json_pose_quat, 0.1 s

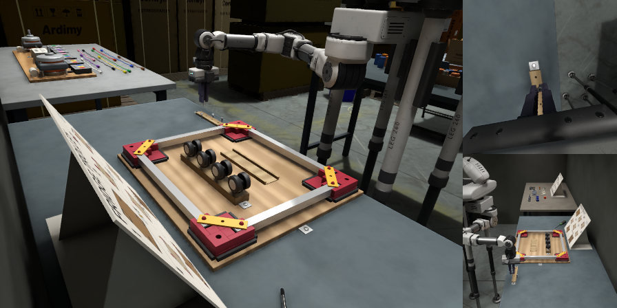R 572 -376 56, 0 0 -100, -94 -33 0, 10. Base. Camera 917 778 420, -34 -83 -45, -93 36 5
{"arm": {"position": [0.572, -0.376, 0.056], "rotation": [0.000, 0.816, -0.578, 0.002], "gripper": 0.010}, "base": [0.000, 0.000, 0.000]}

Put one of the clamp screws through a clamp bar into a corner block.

{"arm": {"position": [0.607, -0.334, 0.076], "rotation": [0.000, 0.870, -0.493, -0.002], "gripper": 0.000}}
